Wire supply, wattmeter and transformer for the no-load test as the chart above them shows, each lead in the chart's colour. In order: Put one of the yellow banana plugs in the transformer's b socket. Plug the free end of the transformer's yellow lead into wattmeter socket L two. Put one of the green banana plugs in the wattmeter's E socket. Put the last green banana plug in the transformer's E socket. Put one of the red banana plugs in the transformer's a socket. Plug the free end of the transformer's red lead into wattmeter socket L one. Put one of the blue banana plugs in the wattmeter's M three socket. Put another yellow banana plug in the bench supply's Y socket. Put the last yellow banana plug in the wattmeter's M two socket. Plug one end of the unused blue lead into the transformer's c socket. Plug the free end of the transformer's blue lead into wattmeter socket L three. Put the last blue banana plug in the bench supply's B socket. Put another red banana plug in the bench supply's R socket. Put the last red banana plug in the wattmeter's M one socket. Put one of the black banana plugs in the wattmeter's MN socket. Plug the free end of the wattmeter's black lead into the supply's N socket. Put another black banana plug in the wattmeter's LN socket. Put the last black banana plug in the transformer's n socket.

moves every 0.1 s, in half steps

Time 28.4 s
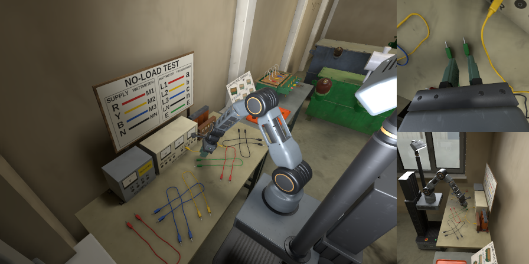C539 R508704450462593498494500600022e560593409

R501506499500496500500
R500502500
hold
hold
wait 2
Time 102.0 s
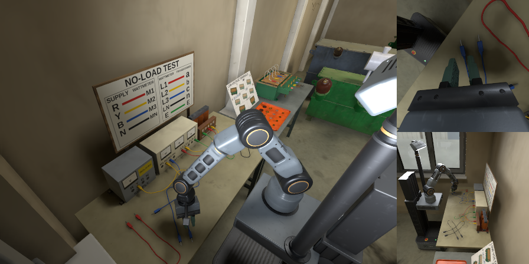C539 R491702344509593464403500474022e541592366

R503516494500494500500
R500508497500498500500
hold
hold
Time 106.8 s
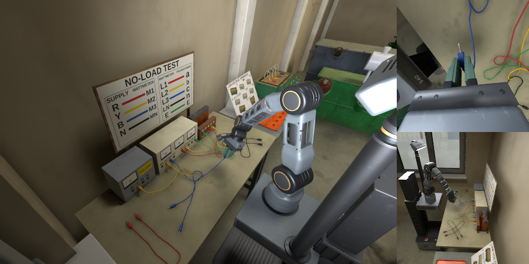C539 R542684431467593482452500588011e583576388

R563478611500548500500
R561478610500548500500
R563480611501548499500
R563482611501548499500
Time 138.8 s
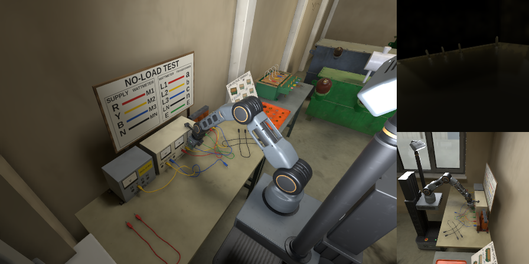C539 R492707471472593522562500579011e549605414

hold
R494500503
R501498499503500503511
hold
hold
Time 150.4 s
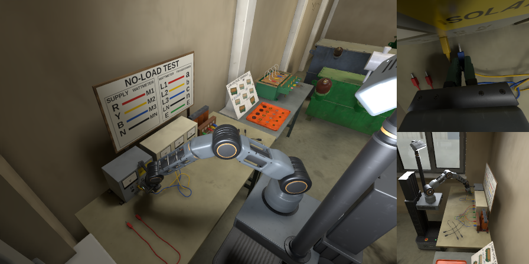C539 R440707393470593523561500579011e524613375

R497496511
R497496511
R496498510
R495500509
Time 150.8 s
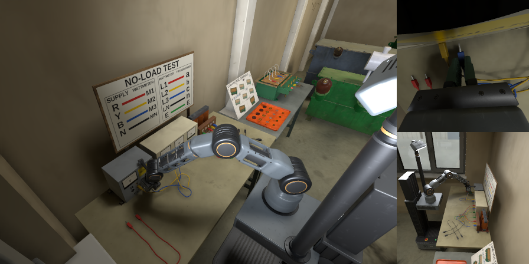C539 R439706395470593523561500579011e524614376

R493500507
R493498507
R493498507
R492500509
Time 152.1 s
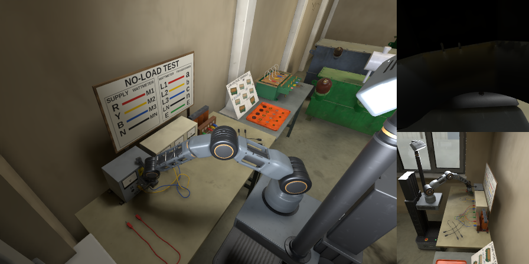C539 R436706398471593523561500579011e523617377

R485500513
R483502515
R485502513
hold
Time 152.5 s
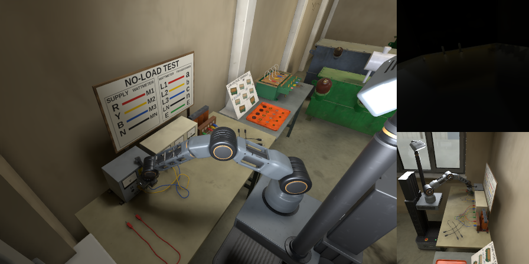C539 R435706399472593522561500579011e522619378

R488500513
hold
hold
R494500506
R500498500503502503511
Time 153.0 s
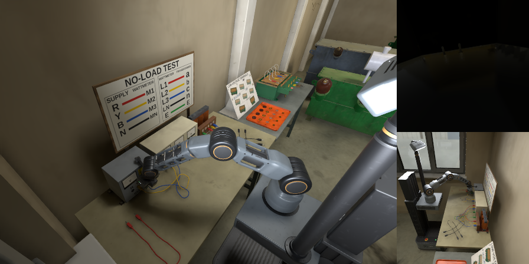C539 R435706399471593522561500579011e522618378

R503498500
R503498500
R503498500501500501500
hold
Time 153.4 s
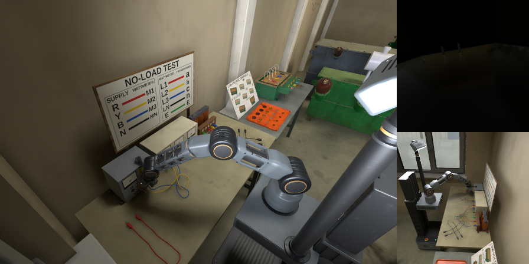C539 R436706399471593523562500579022e522618378

R499500499
R499496499
R507480493
R517462485
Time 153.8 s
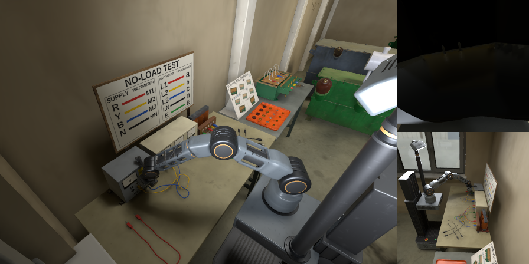C539 R436704398471593523562500579022e523616377

R523452470
R523456450
R511476422
R499496400
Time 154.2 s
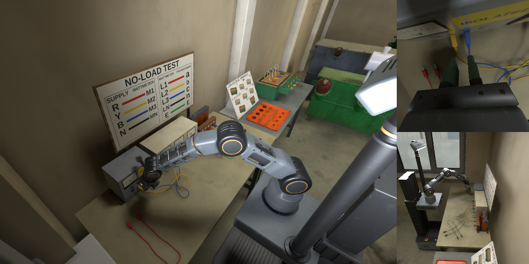C539 R440696387470592524562500579022e528608372

R490510389
R487516389
R487524403
R489530421
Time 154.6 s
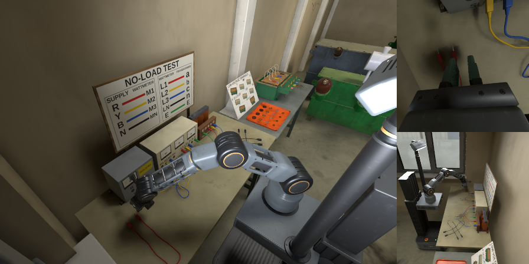C539 R437699364471593524562499579022e525612361

R493530452
R498524479
R501514493
R500506497
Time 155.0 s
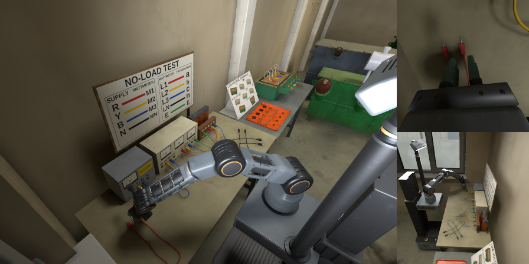C539 R436704358471593524562500579022e523616357

R500504497
hold
hold
hold
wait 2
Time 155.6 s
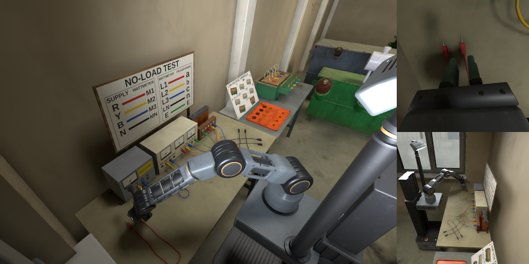C539 R436705357470593524562500579022e523616357

R495514506
R489532512500502500500
R486548515
R488550513500502500500
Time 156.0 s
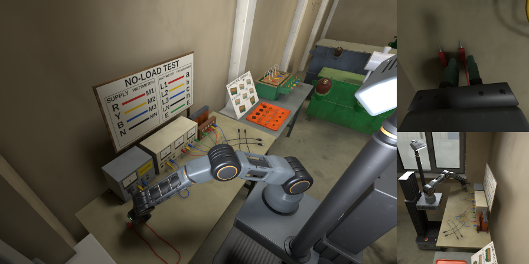C539 R434712360471593524563499578022e521622358

R493540507
R497526503499502501500
R500514500
R500506500500500500500
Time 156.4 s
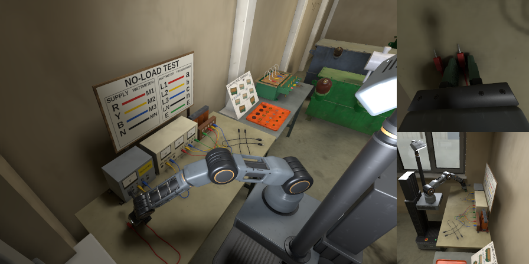C539 R434717360471593524564500577022e519626358

hold
hold
R500500500500500500478
hold
hold
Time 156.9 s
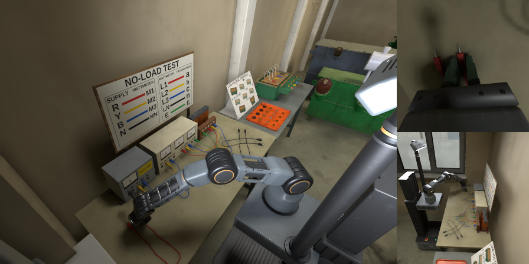C539 R434717360471593524563500577013e519627358

hold
hold
hold
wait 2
R500476500
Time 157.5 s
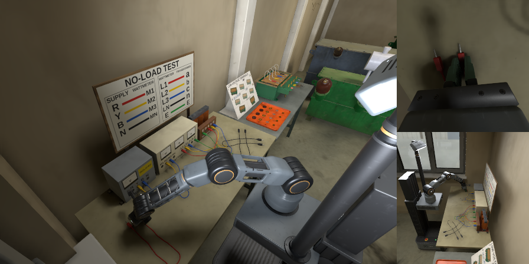C539 R434717360471593524563500577011e519627358

R500450503
R502422510
R505416524
R507436548500498500500
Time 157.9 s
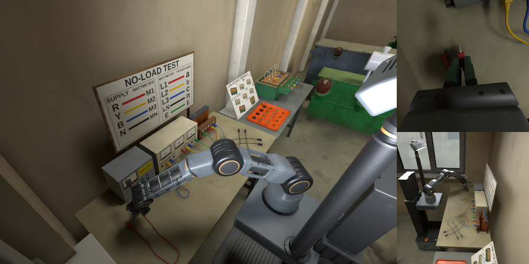C539 R434701364471593524563500578011e522617360

R509470569
R496510571500498500500
R480536561
R477542542
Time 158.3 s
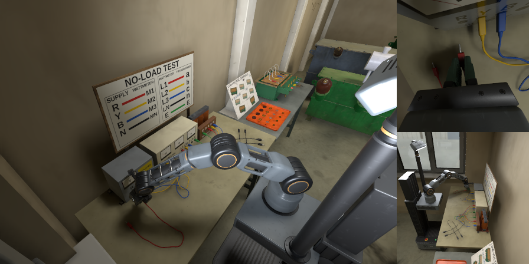C539 R433703376471593523562500579011e522617367

R481528523
R490514507
R496506504
R499502501
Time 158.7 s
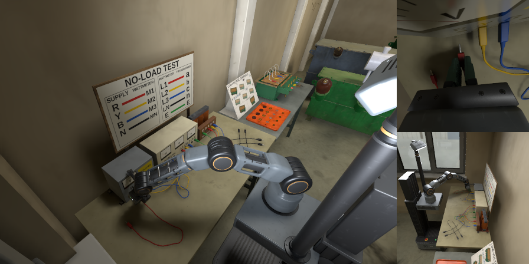C539 R430707380470593523562500578011e520622368

hold
R500500500
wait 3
R500500503
R499498507
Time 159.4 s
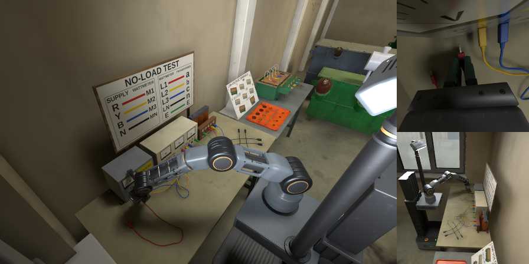C539 R430707380470593523562500578011e520622368

R497498509
R497498509
R497498509
R496498510
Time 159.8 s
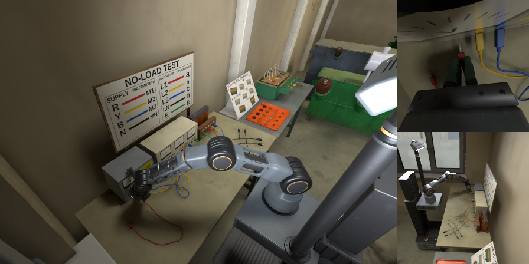C539 R430707382471593523562500578011e520622369

R496498510
R495498509
R493498507
R492500509
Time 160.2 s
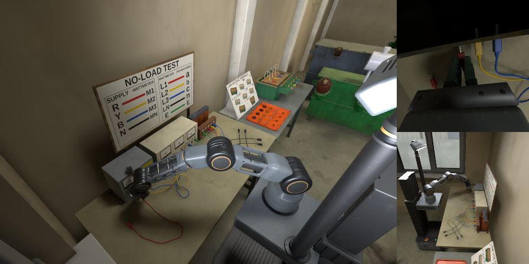C539 R429706383470593523562500578011e519623370

R492500509
R493500507
R490500507
R490500507
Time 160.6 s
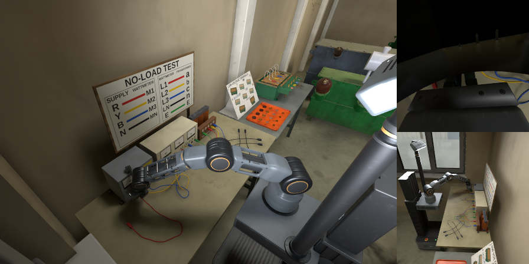C539 R427706385471593523562500578011e519625371

R489500509
R489500512
R489500512
R488502513
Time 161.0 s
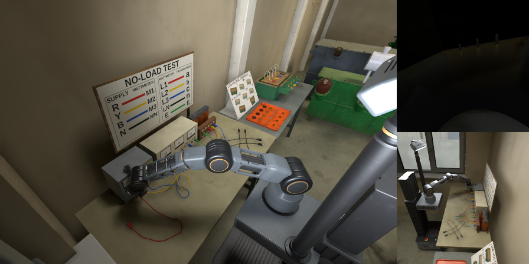C539 R426706386471593523562500579011e518628371

R485502513
R483502515
R488502513
hold
hold
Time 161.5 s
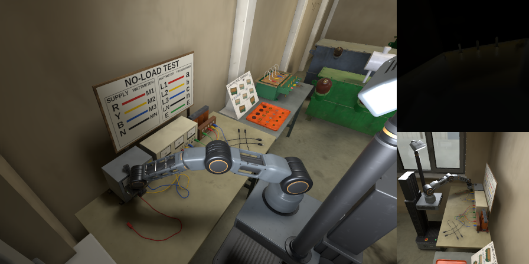C539 R425706386472593522562500579011e517629372

R494500506
R500500500502500504511
R501498499
hold
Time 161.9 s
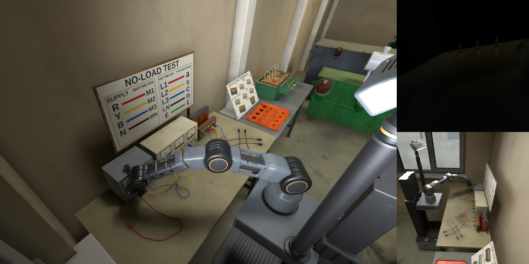C539 R425706387470593523562500579015e518628372

R501498499
hold
hold
R501496499
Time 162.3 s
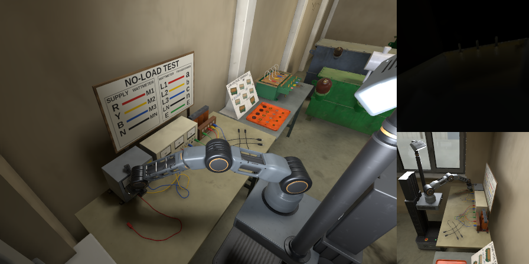C539 R425706386470593523562500578022e518627371

R511476491
R519454480
R524448457500498500500
R523460429
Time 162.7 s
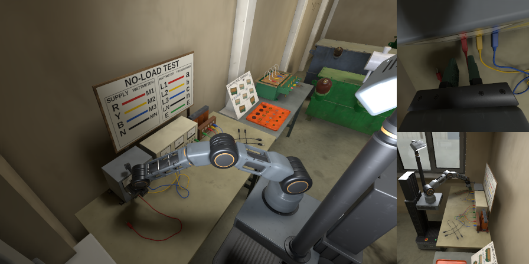C539 R429698379470592523561500579022e521619369

R513484396500496497500
R501506380
R495526383500496500500
R494532398500496500500
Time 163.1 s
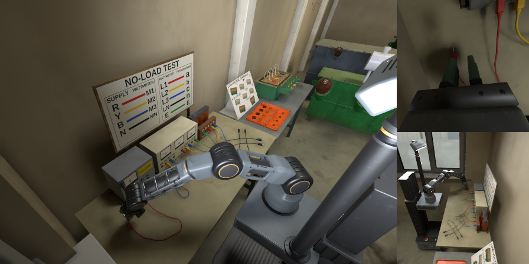C539 R430700355470593522559500581022e522619358

R497532434
R498528468500498500500
R498518490
R500508494
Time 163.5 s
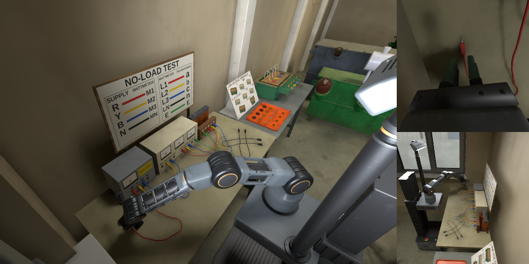C539 R429704348470593522558500581022e520625353

hold
hold
R500500500
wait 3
R495516506500504500500
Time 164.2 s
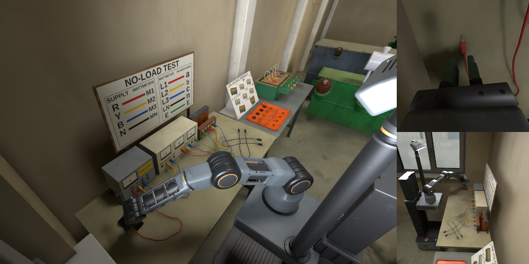C539 R429705348470593522558500581022e520625353

R489532512500508500500
R486548515500508500500
R486550512499508501500
R492542509
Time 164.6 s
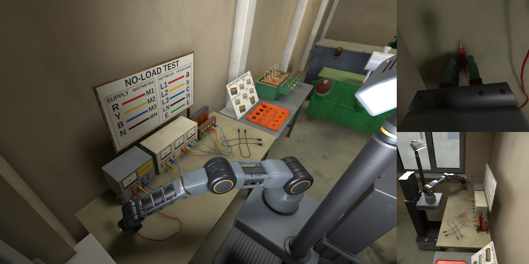C539 R427714350471593524563500578022e517635353

R496526504
R499512501
R500506500
hold
